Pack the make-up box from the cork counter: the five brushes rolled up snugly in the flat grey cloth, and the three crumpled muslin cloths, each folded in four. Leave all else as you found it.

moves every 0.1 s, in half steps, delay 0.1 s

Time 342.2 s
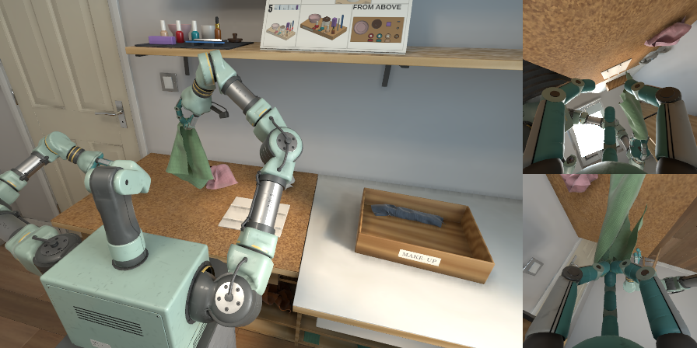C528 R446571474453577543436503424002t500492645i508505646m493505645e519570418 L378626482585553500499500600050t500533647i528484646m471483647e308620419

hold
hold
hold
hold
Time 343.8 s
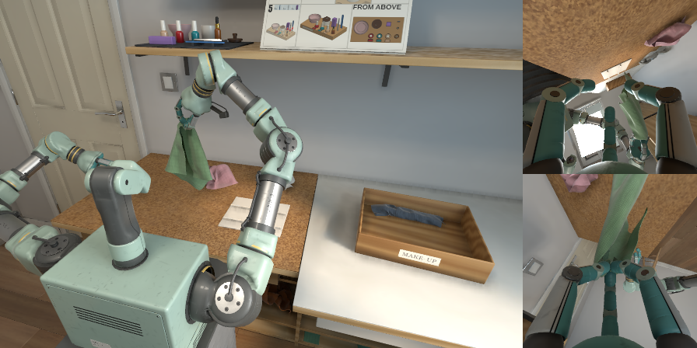C528 R446571474453577543436503424002t500492645i508505646m493505645e519570418 L378626482585553500499501600050t500533647i528484646m471483647e308620419

hold
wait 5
R500486496 L528498500501498490500t500495500i496502500m504503500
R500474496 L554500502501496482500
R500464496 L572502505502494474500t500499500i499501500m502501500
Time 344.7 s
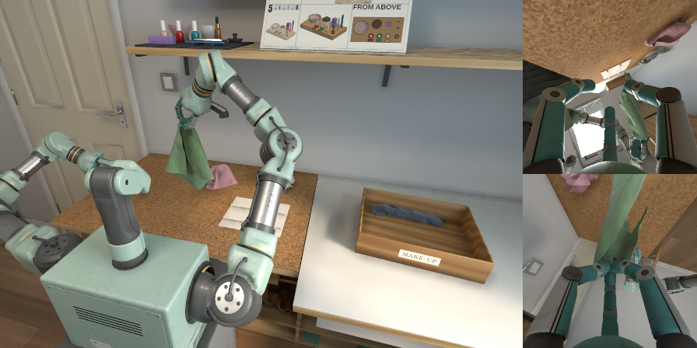C528 R446570474453577543436503424002t500492645i508505646m493505645e518568418 L380626482586551501499500600045t500530647i527485646m473485647e308621419

R502462496 L576502506502494472500t500495499i494504498m507504498
R502462496 L576500506502494472500t500499500i499501500m501500500
R502464496 L578500506502494472500t500496499i496502499m504502499
R502464496 L576500506502494472500t500501501i501499501m498499501
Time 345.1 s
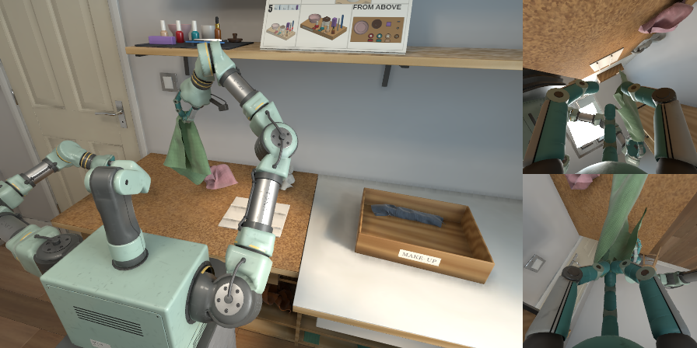C528 R446564474453577543436503424002t500492645i508505646m493505645e515565416 L392626483592538504496500600036t500527646i523487645m478487646e308622420

R502464496 L576502508502494472500
R502464496 L576502508502494472500
R500466496 L572502505502494474500t500501500e514514525
R502474498502502500500 L552500504501496482500e510508521
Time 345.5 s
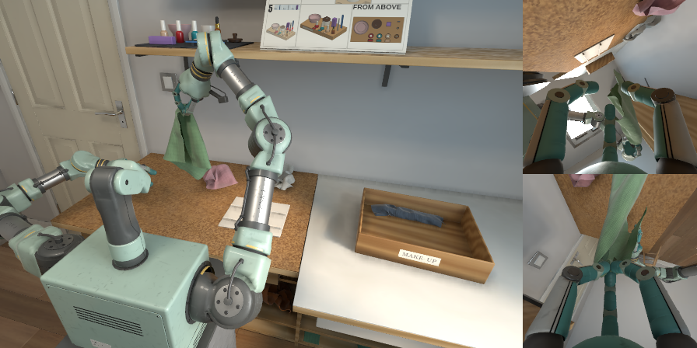C528 R446558474453577543436503423002t500492645i508505646m493505645e511561413 L405626485597522507493500600039t500528647i524486646m476486647e310625423

L526498500
hold
hold
hold
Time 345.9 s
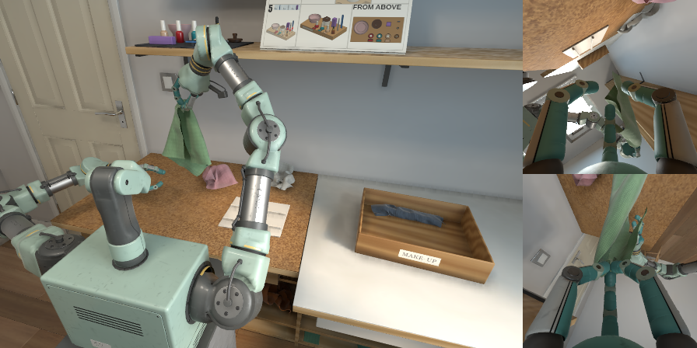C528 R446555474453577544435504424002t500492645i508505646m493505645e508559412 L412627486599514509491500600039t500528647i524486646m476486647e311626425

hold
hold
hold
hold
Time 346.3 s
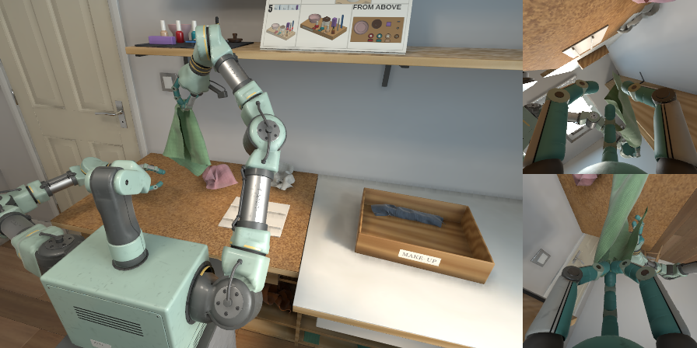C528 R446555474453577544435504424002t500492645i508505646m493505645e508559412 L412627486599514509491500600039t500528647i524486646m476486647e311626425

hold
hold
hold
hold
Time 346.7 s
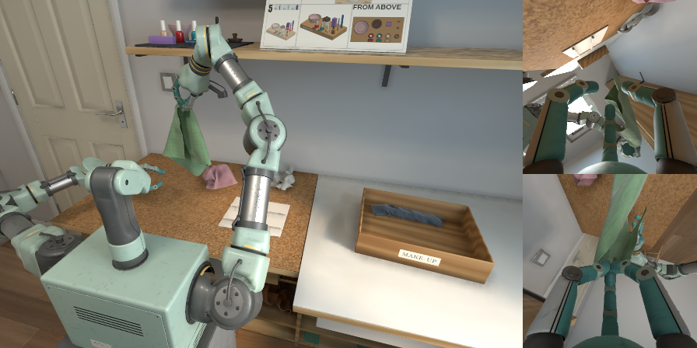C528 R446555474453577544435504424002t500492645i508505646m493505645e508559412 L412627486599514509491500600039t500528647i524486646m476486647e311626425

hold
hold
L531498494501498490500
L559498492501496480500
L581500492502496474500
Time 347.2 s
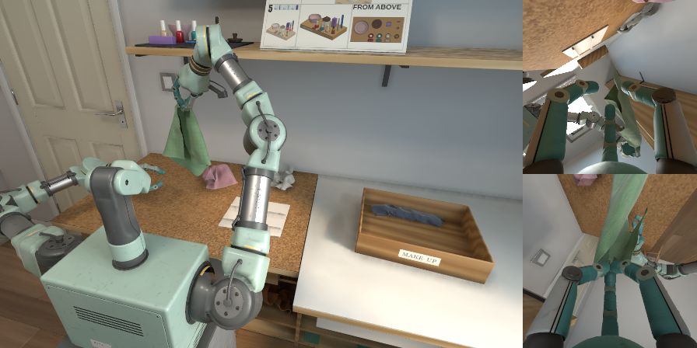C528 R446555474453577544435504424002t500492645i508505646m493505645e508559412 L412626486599513509491500600039t500528647i524486646m476486647e311626425

L581500494504496472500
L575500494504496470500
L567498495504496472500
L558496498501496480500
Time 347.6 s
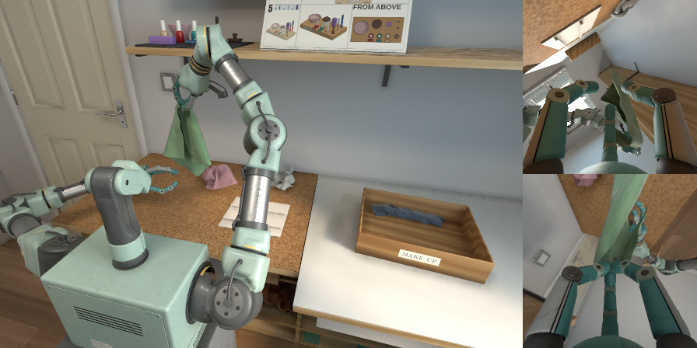C528 R446555475453577544435504424002t500492645i508505646m493505645e508559412 L426626485599497511488500599039t500528647i524486646m476486647e316633431

L554494500
L552492502
L552492502
L548492504
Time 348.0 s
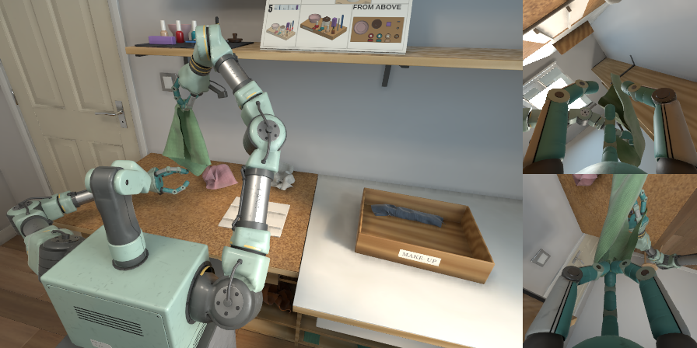C528 R446555474453577544435504424002t500492645i508505646m493505645e508559412 L436626485598488513487500599039t500528647i524486646m476486647e321638436

L542492503
L532492504
L522492502
L512494501
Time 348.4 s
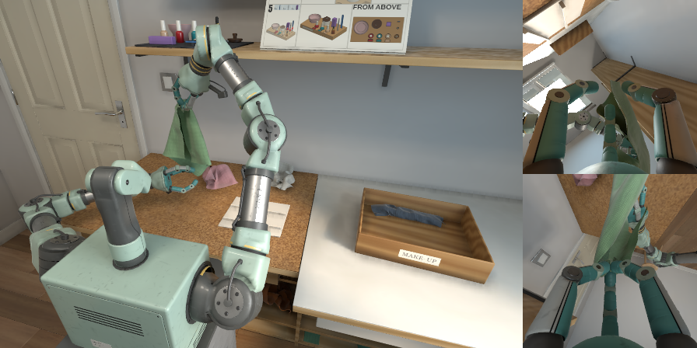C528 R446555474453577544435504424002t500492645i508505646m493505645e508559412 L443625486598488513487500599039t500528647i524486646m476486647e326639442

hold
hold
hold
hold
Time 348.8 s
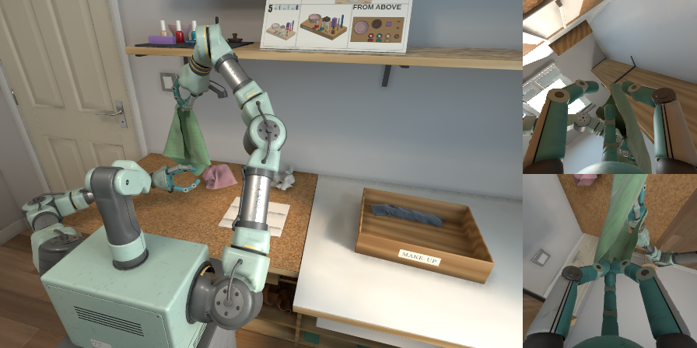C528 R446555474453577544435504424002t500492645i508505646m493505645e508559412 L445625487598488513487500599039t500528647i524486646m476486647e327638443

L500496498t500497500i498501500m503501500
L500496500t500494500i496502500m505503500
L498496502
Lt500494500i496502500m505503500
L500496502t500494500i496502500m505503500
L500496502t500494500i496502500m505503500
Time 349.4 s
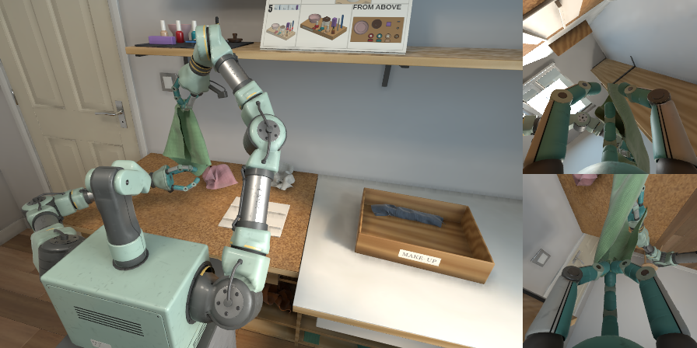C528 R446555474453577544435504424002t500492645i508505646m493505645e508559412 L444624487598488513487500599027t500521647i519489646m482489647e327638443

Lt500494500i496503500m505503500
L500496500t500494500i496503500m505503500
Lt500494500i496503500m505503500
Lt500494500i496502500m505503500
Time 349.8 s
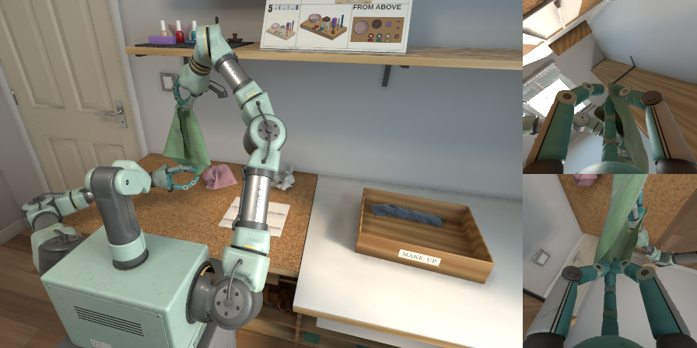C528 R446555474453577544435504424002t500492645i508505646m493505645e508559412 L444624488598488513487500599015t500514647i515491647m487492647e327638443

Lt500494500i496502500m505503500
Lt500494500i496502500m505503500
Lt500494499i495503500m506503499
Lt500493499i495503500m507504499
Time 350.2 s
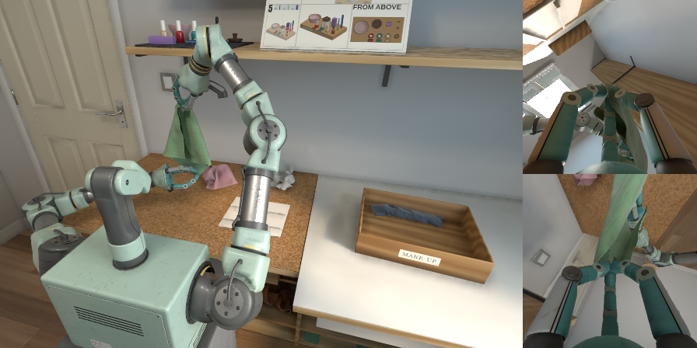C528 R446555474453577544435504424002t500492645i508505646m493505645e508559412 L444624488598488513487500599004t500508648i510494647m491494648e327638443

Lt500493498i495503499m503503498
Lt500497498i494503499
Li493504498m503503497
Lt500492496i494504496m509507495
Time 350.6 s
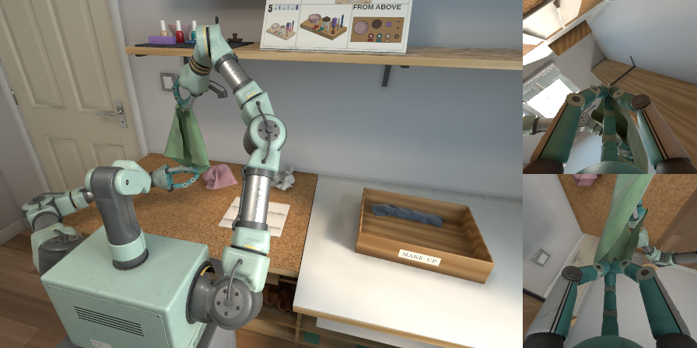C528 R446555474453577544435504424002t500492645i508505646m493505645e508559412 L444624488598488513487500599003t500507649i509495648m491494649e327638443

Lt500487494i490506493m514509492
Lt500483492i485509490m519512489
Li485510489m519512488
hold
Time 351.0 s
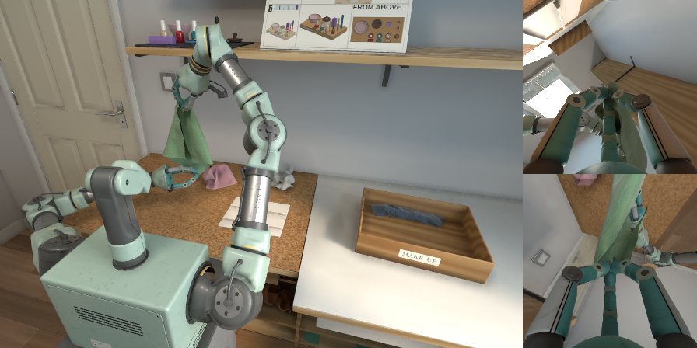C528 R446555474453577544435504424002t500492645i508505646m493505645e508559412 L444624488598488513487500599000t500506648i507494647m492494649e327638443

Li486511490
hold
hold
hold
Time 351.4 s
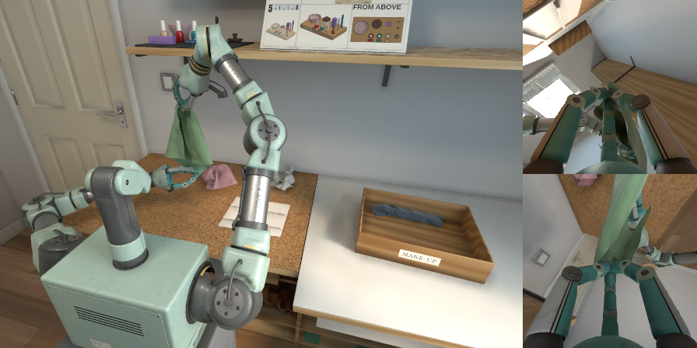C528 R446555474453577544435504424002t500492645i508505646m493505645e508559412 L444624488598488513487500599000t500505648i506494647m492493649e327638443

hold
hold
hold
hold
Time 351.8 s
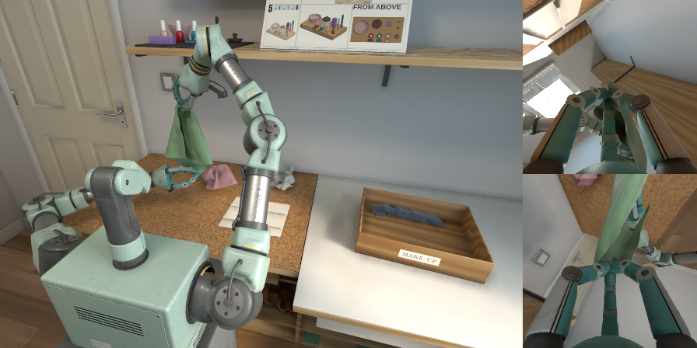C528 R446555474453577544435504424002t500492645i508505646m493505645e508559412 L444624488598488513487500599000t500505648i506494647m492493649e327638443

hold
hold
R536508497 L488488499488498501500
R570516497500500502500 L478478500474494504500
R598526499 L470470500465490505500
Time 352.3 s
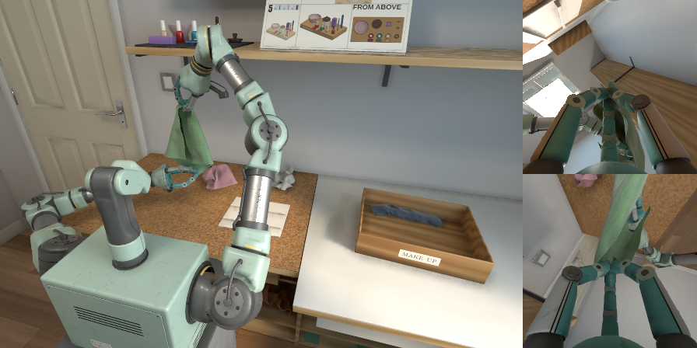C528 R448556474453577544435504424002t500492645i508505646m493505645e509560412 L443624488598488514486504599000t500505648i506494647m492493649e327638442

R602528500502498502500 L472466498461490507500
R594532501 L470464500461490507500
R586534500 L472462500461490507500
R578536502500500502500 L474462500462490505500
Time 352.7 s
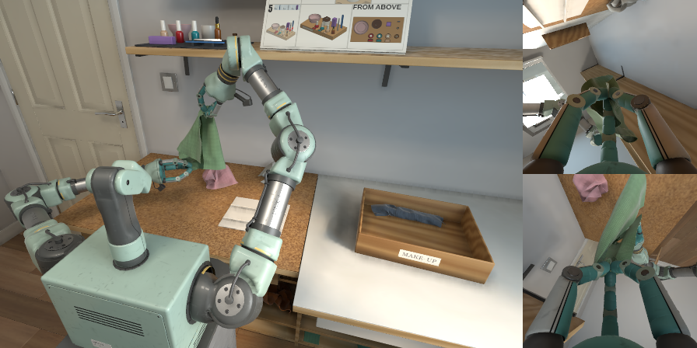C528 R466562475452576544435504424002t500492645i508505646m493505645e526565412 L438618489598497522480526595000t500505648i506493647m493493649e322626438

R572538503 L476460498462490505500
R562540505502500502500 L480458497462490505500
R552542506 L482456497463490507500
R540542507 L484454497461490507500
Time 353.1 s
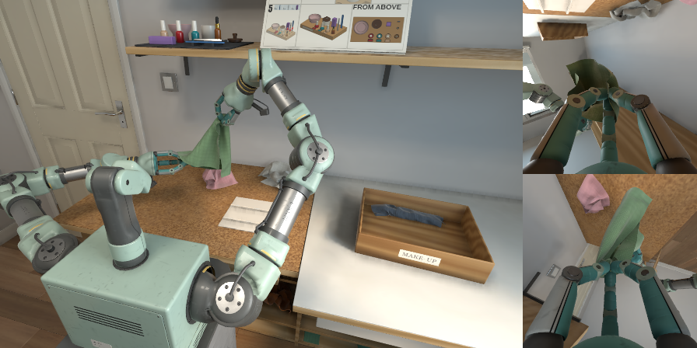C528 R477569476451575545435503424002t500492645i508505646m493505645e537572411 L433612489596505527473546585000t500505648i506493647m493493649e319612434

R527544508 L488452495461490507500
R517546509504500502500 L492452495462490505500
R511548511506500504500e529556516 L494452494462490505500
R507550513508500507500 L496450494461490507500
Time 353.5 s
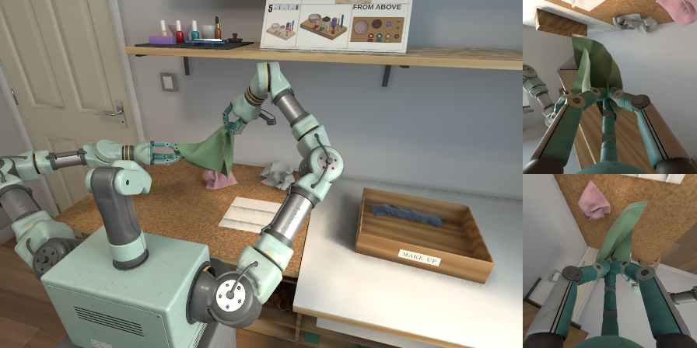C528 R482577478451574546435504424002t500492645i508505646m493505645e544579411 L431605489594516530467563570000t500505648i505493647m493493649e319597429

R505554512508498505500 L498446494461490507500
R501556512506498504500 L500444494463490507500e532418474
R499560510506498504500 L503444492464490505500e532428478
R497562512506498506500 L505442492464490505500e533436482
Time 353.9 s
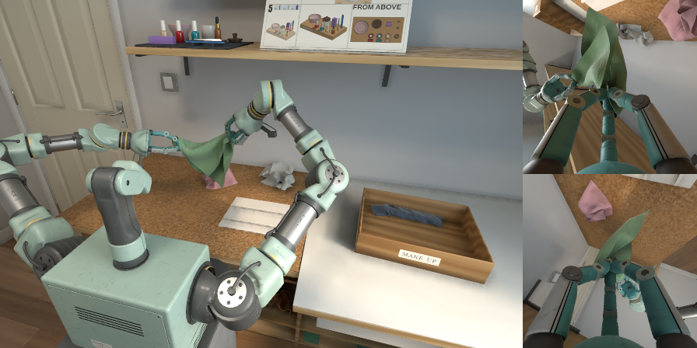C528 R482587481448571548436505423002t500492645i508505646m493505645e549589413 L431597488591526531461576552000t500505648i505493647m493493649e323582423

R495566512508498505500 L505440492462490505500e535440485
R493568512508498505500 L505438492461490507500e539444487
R491570511508498505500 L507436492461490507500e541448491
R485572513508498507500 L509434491461490507500e542452495
